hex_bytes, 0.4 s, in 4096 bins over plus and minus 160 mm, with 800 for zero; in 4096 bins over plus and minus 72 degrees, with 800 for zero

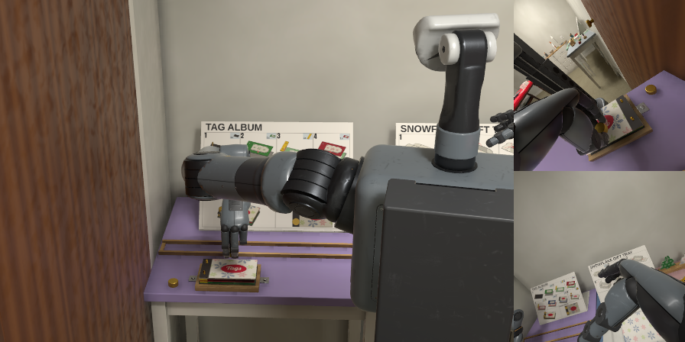R 497 574 1427, -80 50 33, 39 1 92, 96, tips 17 -13 122, 29 106 123, 6 107 125, -18 107 121. L -75 916 1530, -2 100 2, -4 -2 100, 16, tips 17 -30 123, 25 -61 124, 6 -63 125, -13 -42 56. Base. Camera 1787, 0 42 91, 100 1 0

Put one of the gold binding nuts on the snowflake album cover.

800800800800800800000800800800800800800800800800800800800A7584782E80580A621FBC800800800800800800800800800800800800800800800
